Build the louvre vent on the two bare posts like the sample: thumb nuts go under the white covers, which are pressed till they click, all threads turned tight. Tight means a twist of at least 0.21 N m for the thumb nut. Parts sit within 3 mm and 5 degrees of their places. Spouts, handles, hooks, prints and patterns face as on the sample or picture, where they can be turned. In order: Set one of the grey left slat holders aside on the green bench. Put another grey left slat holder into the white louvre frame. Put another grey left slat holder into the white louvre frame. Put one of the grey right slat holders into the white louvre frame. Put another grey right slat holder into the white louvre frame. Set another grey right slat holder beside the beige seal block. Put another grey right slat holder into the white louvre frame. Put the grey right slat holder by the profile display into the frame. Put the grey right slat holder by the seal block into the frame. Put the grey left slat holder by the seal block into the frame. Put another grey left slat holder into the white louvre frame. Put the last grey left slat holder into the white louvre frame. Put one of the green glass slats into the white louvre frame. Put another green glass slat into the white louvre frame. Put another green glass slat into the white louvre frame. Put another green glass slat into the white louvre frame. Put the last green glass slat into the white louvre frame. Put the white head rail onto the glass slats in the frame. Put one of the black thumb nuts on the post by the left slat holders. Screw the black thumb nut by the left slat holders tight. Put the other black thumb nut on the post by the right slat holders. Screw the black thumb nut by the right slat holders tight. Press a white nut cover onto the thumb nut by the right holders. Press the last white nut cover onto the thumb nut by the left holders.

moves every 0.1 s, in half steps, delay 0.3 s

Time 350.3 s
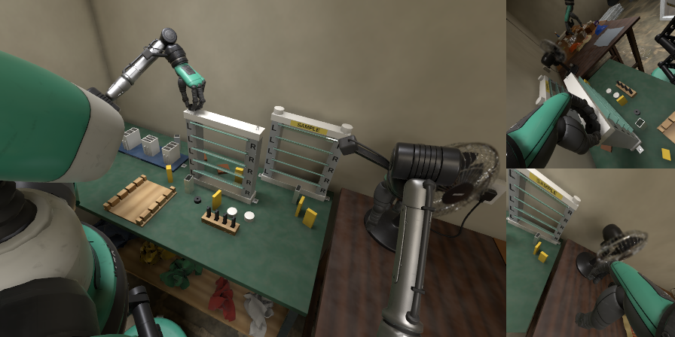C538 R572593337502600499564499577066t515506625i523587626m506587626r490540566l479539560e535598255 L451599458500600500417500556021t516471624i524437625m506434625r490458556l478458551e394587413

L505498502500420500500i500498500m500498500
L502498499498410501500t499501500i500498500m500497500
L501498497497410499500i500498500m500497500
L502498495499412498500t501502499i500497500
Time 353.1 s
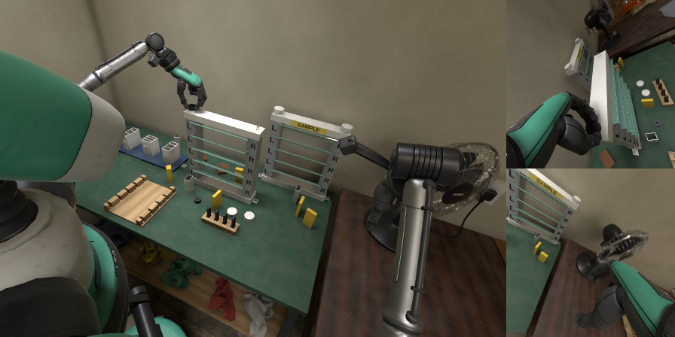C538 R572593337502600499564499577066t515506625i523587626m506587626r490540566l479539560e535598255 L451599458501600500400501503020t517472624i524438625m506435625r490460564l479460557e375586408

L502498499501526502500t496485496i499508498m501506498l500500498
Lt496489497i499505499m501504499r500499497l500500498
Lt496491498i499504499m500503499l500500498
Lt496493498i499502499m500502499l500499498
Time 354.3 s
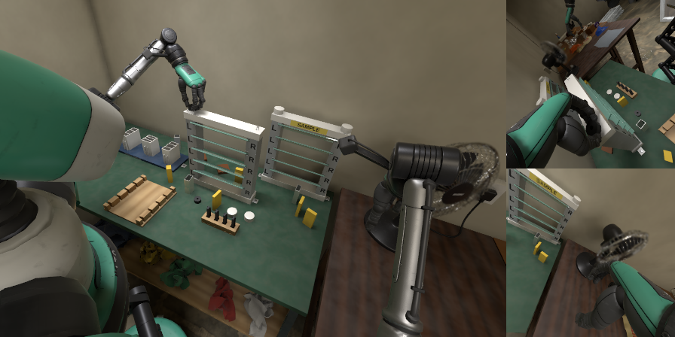C538 R572593337502600499564499577066t515506625i523587626m506587626r490540566l479539560e535598255 L451599458501600500417501556023t515475624i524438626m507435625r490458558l478459552e394587412

L498500501498408501500t500502500i500497500m500497500
L497498499498400501500t500503500i500497500m500497500
L499498498499398498500i500496500m500496500
L503498497499396498500t500501500i499497500e420392455
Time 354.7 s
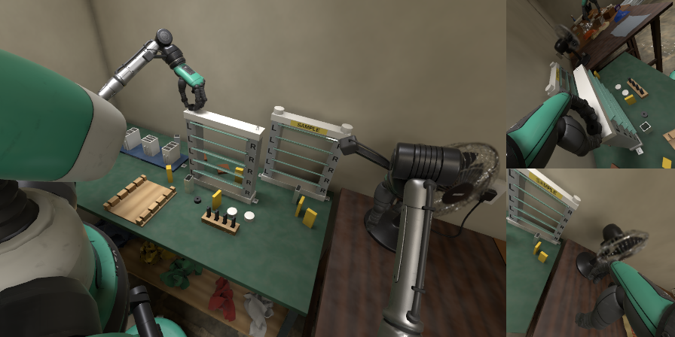C538 R572593337502600499564499577066t515506625i523587626m506587626r490540566l479539560e535598255 L452599459500600501404500529026t515476624i524437625m507435625r490459558l478459552e384588411

L503500497499398498500l501500501
L502500499500398500500t500499500i500497500m500498500r500501504l501501504
L503502501500404500500m500499500l500501503
L501502504500416500500i500498500e545592537
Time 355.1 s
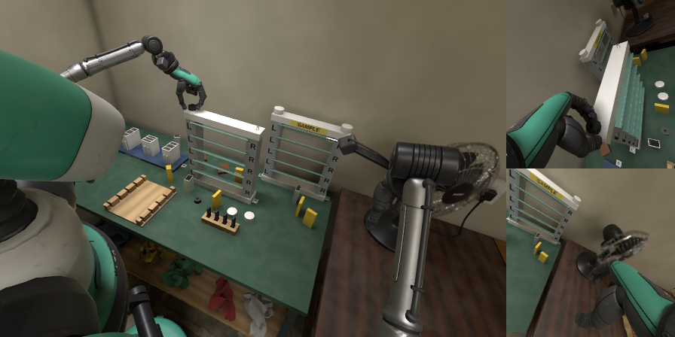C538 R571593337502600499564499577066t515506625i523587626m506587626r490540566l479539560e535598255 L451599458499600500410499457033t515479624i524432625m507430625r490459558l478459552e363572402

L497500503500426500500r500500502l500500502e565620538
L500498500500426500500r500500502
L500502500498414501500r500500502
L503496497500414500500r500500502l500500502e589532523
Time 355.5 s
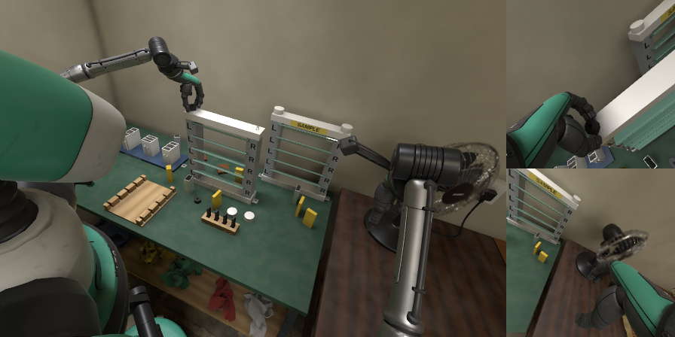C538 R572593337502600499564499577066t515506625i523587626m506587626r490540566l479539560e535598255 L452600459500600500458500409034t515478624i524429625m507429625r490460561l478460555e366576404

L504498494499436503500r500500502e548482515
L501498497499458503500r500500502e512448509
L496500501499468503500l501500501e502440506
L496500501498468501500e506442504
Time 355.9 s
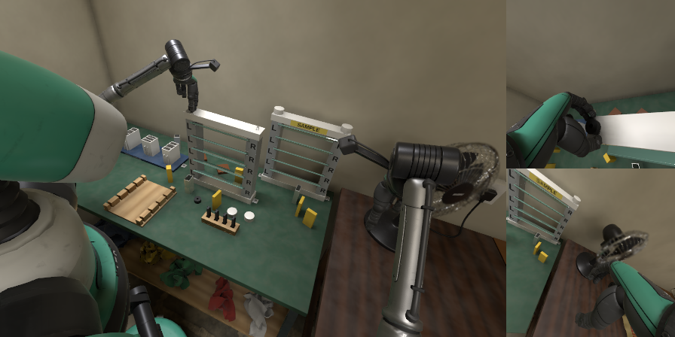C538 R572593337502600499564499577066t515506625i523587626m506587626r490540566l479539560e535598255 L452599459501600501516500401034t515478624i524429625m507429625r490460564l478460557e384591410

L497502499498470501500e505444502
Re501500502 L500502500500470500500l500501501e508444499
Re499500498 L500500500500466500500e514442497
Re500498500 L499498498500460500500e522438496
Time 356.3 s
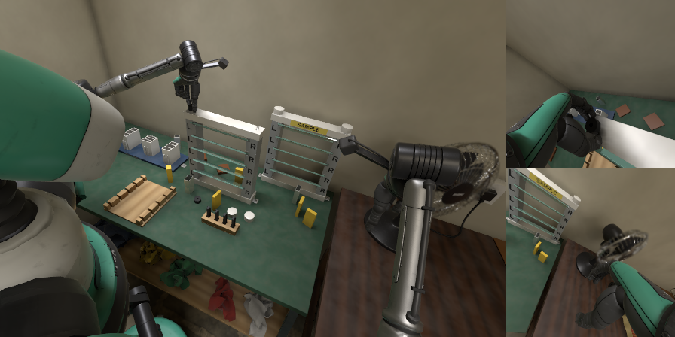C538 R572593337502600499564499577066t515506625i523587626m506587626r490540566l479539560e535598255 L452599458500600501543500410034t515478624i524429625m507429625r490460566l478460559e386580412

L497498499498458501500e528440494
L498500501498458501500l501500500e529444492
L500500500500454500500e539442490
L500502500498432501500e560438485
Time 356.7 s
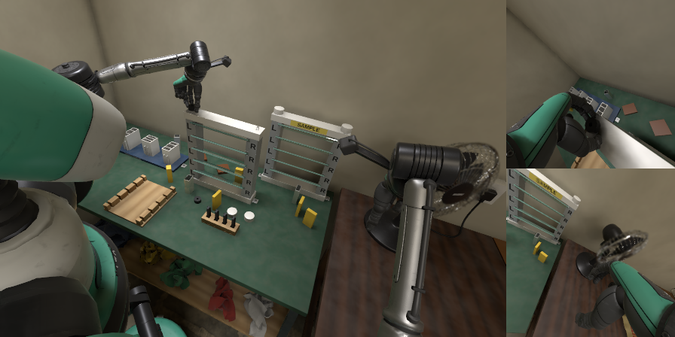C538 R572593337502600499564499577066t515506625i523587626m506587626r490540566l479539560e535598255 L452599458500600501564500423034t515478624i524429625m507429625r490460566l478461559e389567411

L498500501498412501500e584434478
L498498501500412500500e587446477
L501496502502428499500e571466479
L500500500500458500500
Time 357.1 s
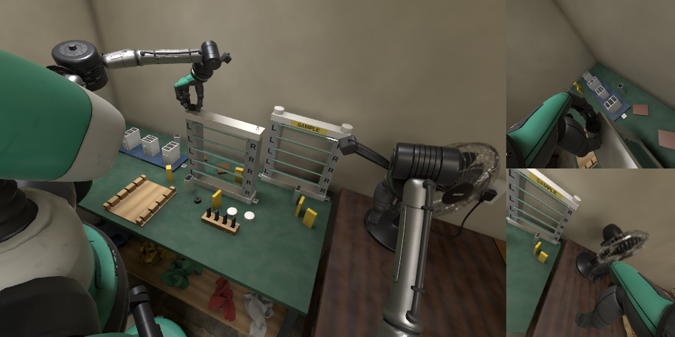C538 R572593337502600499564499577066t515506625i523587626m506587626r490540566l479539560e535598255 L452600458500600500589500454034t515478624i524429625m507429625r490460566l479461559e398555409

hold
hold
hold
hold
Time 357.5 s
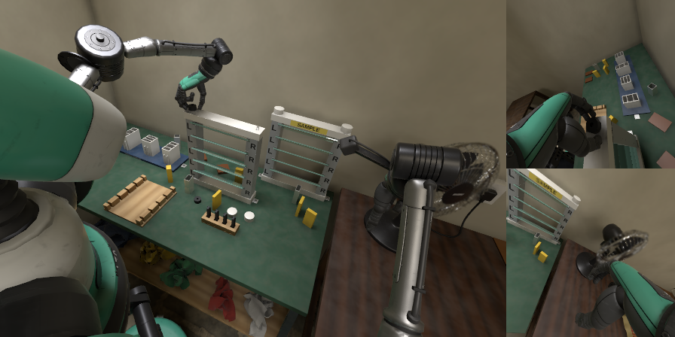C538 R572593337502600499564499577066t515506625i523587626m506587626r490540566l479539560e535597255 L452599459500600501600500503034t515478624i524429625m507429625r490460566l479461559e412547405

hold
L500498500500514500500t500495500i500505500m500505500
L499498498500532500500
L497498499500560500500t500495500i500505500m500505500e442510510
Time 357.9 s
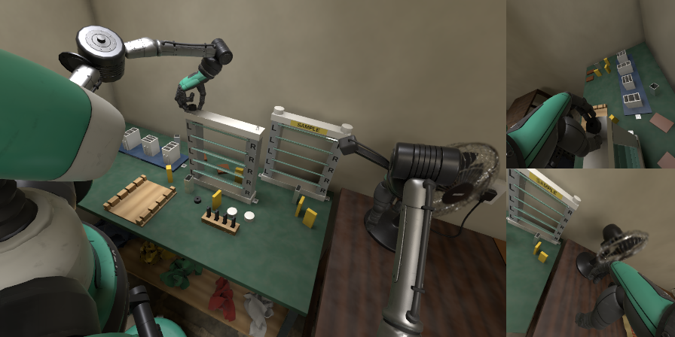C538 R572593337502600499564499577066t515506625i523587626m506587626r490540566l479539560e535598255 L452599459500600501600500504034t515478624i524429625m507429625r490460566l479461559e412547405

L497500499500588500500t500496500i500500499m500501500e414526516
L500500500502600499500t500492498i499505499m500504498r500500499l500500499e404540516
L502500499502602499500t501480493i499510497m499510495r500500497l500500498e404552511
L501500497500602500500t502469487i498517495m499516493l501500497e407568508
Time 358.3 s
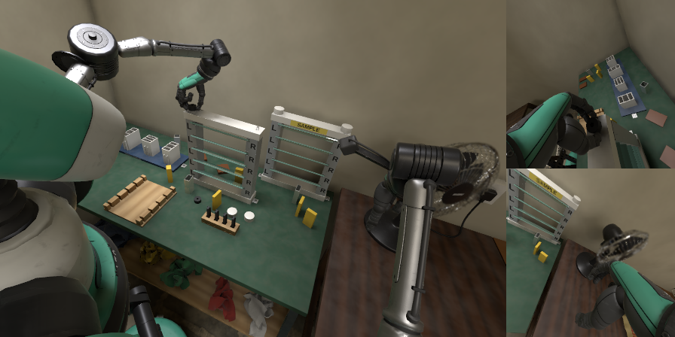C538 R572593337502600499564499577066t515506625i523587626m506587626r490540566l479539560e535598255 L452599459500600500598500480026t516473624i524432626m507433626r490460566l479461559e406548406

L499498498502604499500r500500497
L500498500502604499500i498517494m500516493r500500497l501499497
L502498499503602501500i498516495m500515494
L502498499503602501500t502474490i498514496m500514495r500500497l500500498
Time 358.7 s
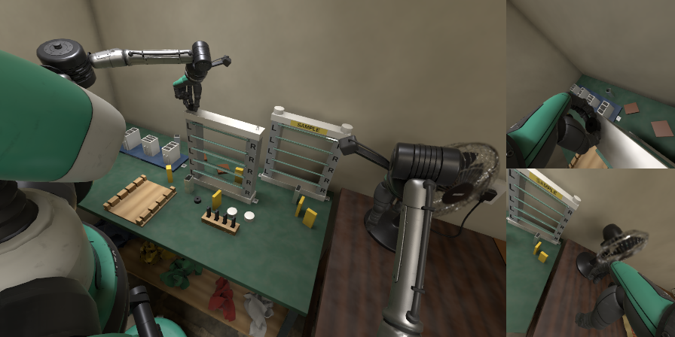C538 R572593337502600499564499577066t515506625i523587626m506587626r490540566l479539560e535598255 L452600458500600500558500419021t516470624i524434625m506434625r490460564l479461557e386559409

L502496499502602499500t502477491i498512496m499513495r500499497l500500498
L501496497500604500500t502479493i498510497m499512496l500500498
L501496497502604499500t502482494i498509497m499510496r500499497l500499498
L501496497502602499500t502484495i498508498
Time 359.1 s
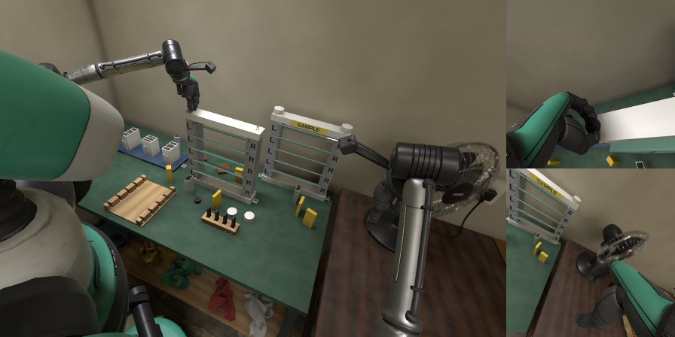C538 R571593337502600499564499577066t515506625i523587626m506587626r490540566l479539560e535598255 L451600459500600501486501401021t515470624i524435625m507434625r490460561l479460554e370573406

L501496497502602499500t502485496i499507499m500509497r500499498l500499499
L503496497502604499500t502486496i499507498m500508497l500499499
L503496497502604499500r500499499
L501496497502604499500t501486496i499505498m500506497r499499499
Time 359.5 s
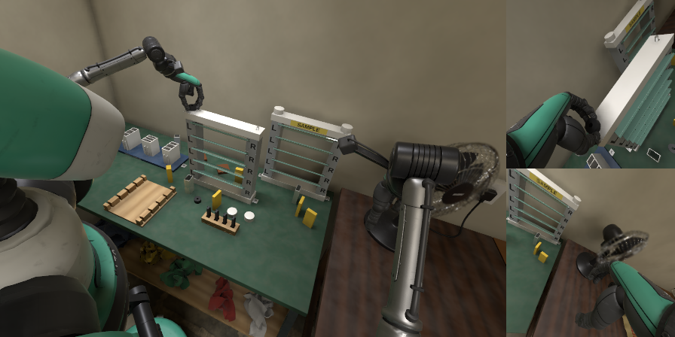C538 R572593337502600499564499577066t515506625i523587626m506587626r490540566l479539560e535598255 L451600459500600500422500438021t515471624i524435625m506434625r490459557l479459552e364579403

L501496497502604499500e573444525
L503496497500604500500t501484495i499507498m500507497
L503496497503602501500t501480494i499508498m500508497r500499500
L502496495502592499500t501478493i499510497m500510496
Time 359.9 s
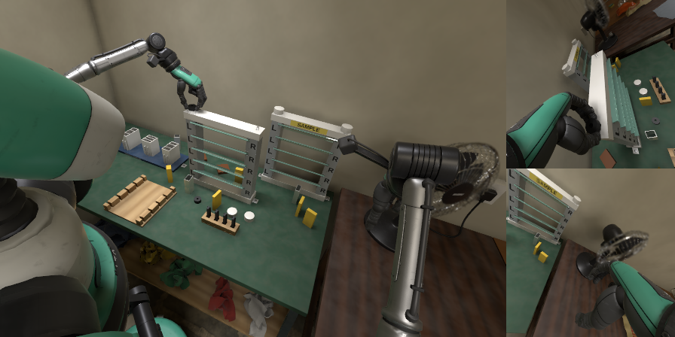C538 R572593337502600499564499577066t515506625i523587626m506587626r490540566l479539560e535598255 L451600459500600501400500509022t515472624i523435625m506435625r490458556l478458551e371573406

L502496495500574500500
L502496495499544503500
Lt500479493m500508496
L500494494501504502500i499508498m500507497
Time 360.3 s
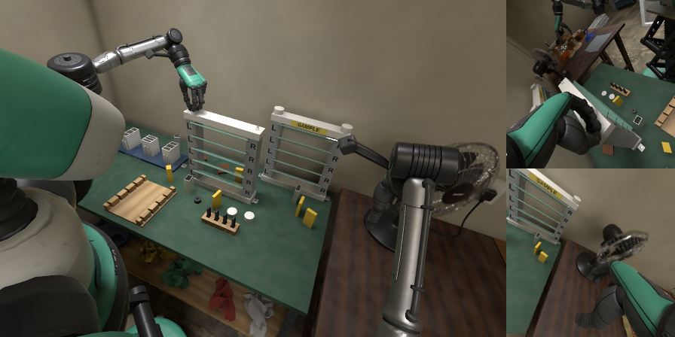C538 R572593337502600499564499577066t515506625i523587626m506587626r490540566l479539560e535597255 L451600459501600501431500572022t516472624i523435625m506436625r490457556l478458551e392564411

Lt500480494
hold
L501498497500500500500t500481494
hold
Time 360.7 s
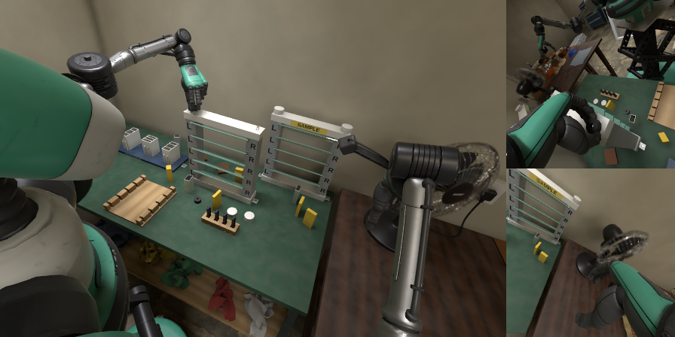C538 R572593337502600499564499577066t515506625i523587626m506587626r490540566l479539560e535597255 L451600459501600501446500584021t516472624i524435625m506436625r490457556l478458551e400563411

hold
hold
L501496496499486503500t499484495i499506498m500506498
L500496494499468503500t500493498i499503499m500503499
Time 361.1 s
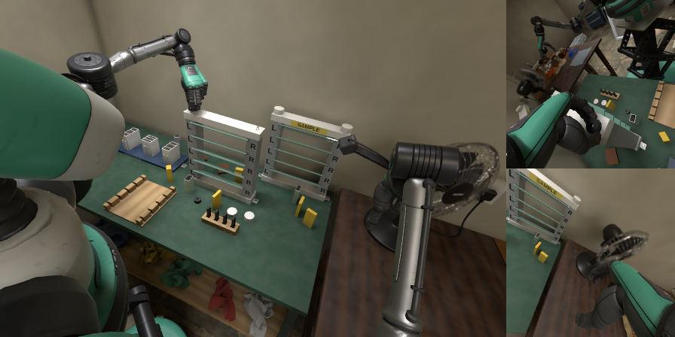C538 R572593337502600499564499577066t515506625i523587626m506587626r490540566l479539560e535597255 L451600459502600501447500585022t516472624i524435625m506436625r490457556l478458551e400563411

L500496494499440503500t501500500i500499500m500499500
L501496496499414503500t501501500i500498500
L499496496498400501500t501501500i500497500m500498500
L499498496497396499500t501501500i500497500m500498500
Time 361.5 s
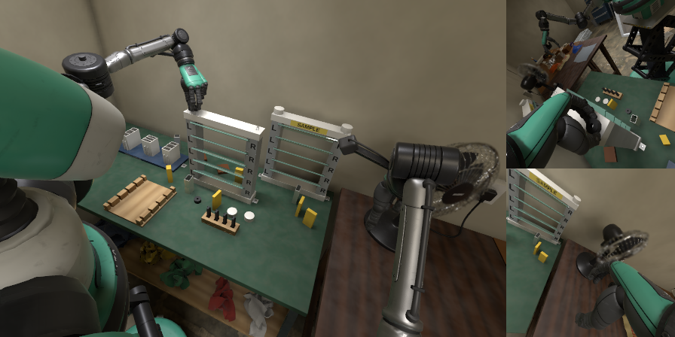C538 R572593337502600499564499577066t515506625i523587626m506587626r490540566l479539560e535597255 L451600459501600501438500578022t515473624i524436625m506436625r490457556l478458551e395564411

L499500498499396498500t501503500i500496500m500496500
L499502498499398498500t501503500
L499500498500398500500t500502500m500497500r500501501l500501501
L501500497500398500500i500499500m500498500r500500503
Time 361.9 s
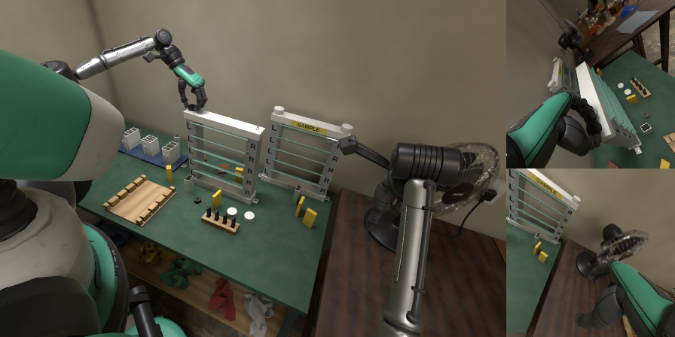C538 R572593337502600499564499577066t515506625i523587626m506587626r490540566l479539560e535597255 L452599459499600500402499522028t515476624i524433625m506433625r490457556l478458551e374571408

L502502499497398499500t499500500i500499500r500501504l501502505
L502502499497398499500r500503505l501501504
L500500500498398501500r500502506l501502504
L501500502500398500500l500500504
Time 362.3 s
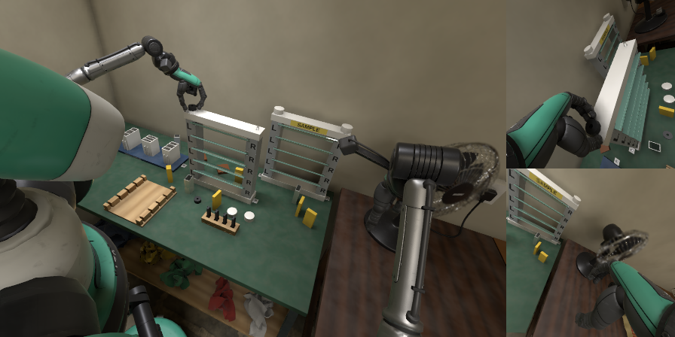C538 R572593337502600499564499577066t515506625i523587626m506587626r490540566l479539560e535597255 L451599458499600501414500449033t516478624i524430625m506430625r490457557l478459552e364578403

Re500500500 L501500502498398501500r500499503e551454522
L500500500499398503500r500500502l500500502
L497496503499396503500
L500504500499396503500l501500501
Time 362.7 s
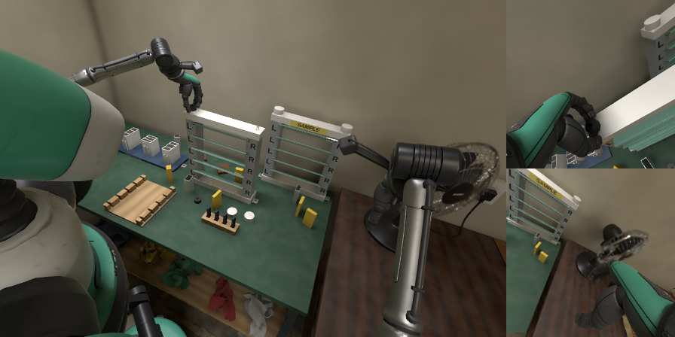C538 R572593337502600499564499577066t515506625i523587626m506587626r490540566l479539560e535597255 L452599459501600501472501404034t515478624i524429625m506429625r490460564l479461557e367576405

L500502500498396501500e588452513
L500500500496400501500e589452506
L500500500496410501500e583444495
L501500497499426503500e570446488
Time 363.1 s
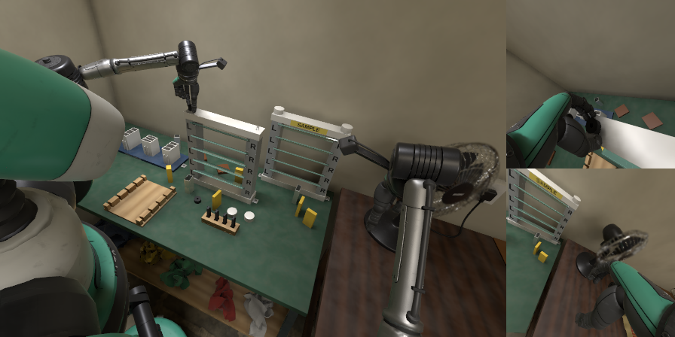C538 R572593337502600499564499577066t515506625i523587626m506587626r490540566l479539560e535597255 L452599459501600501545501411034t515478624i524429625m506429625r490460566l478461559e382565409

L499496498501456502500
hold
L498500501
hold
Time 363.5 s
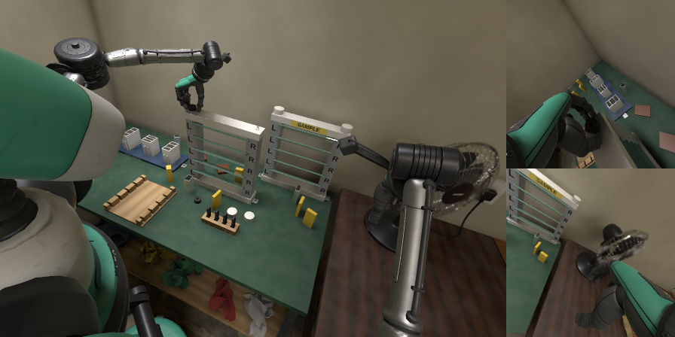C538 R572593337502600499564499577066t515506625i523587626m506587626r490540566l479539560e535598255 L452600459500600500590500457034t515478624i524429625m506429625r490460566l479461560e399554409

hold
hold
L499498498500514500500t500495500i500504500m500505500
L499500498500532500500e471498498
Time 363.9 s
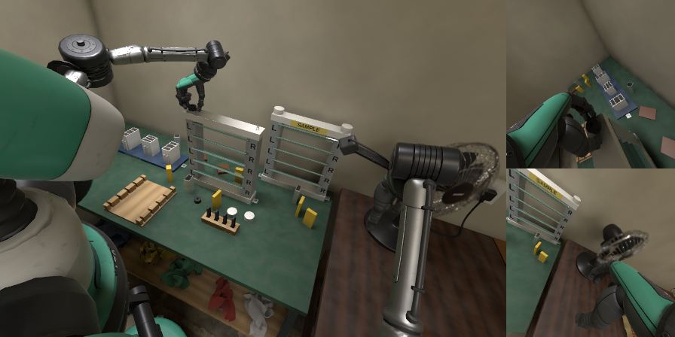C538 R572593337502600499564499577066t515506625i523587626m506587626r490540566l479539560e535597255 L452599459500600501593501463034t515478624i524429625m506429625r490460566l479461560e401553408

L498500501502560499500t500495500i500504500m500505500
L500500500499586498500t500496500i500499500m500499500
L502500499500600500500t500493498i499503499m500504498l500500499e409554501
L499500498502602499500t501479493i498510497m499511495r500500497l500500498
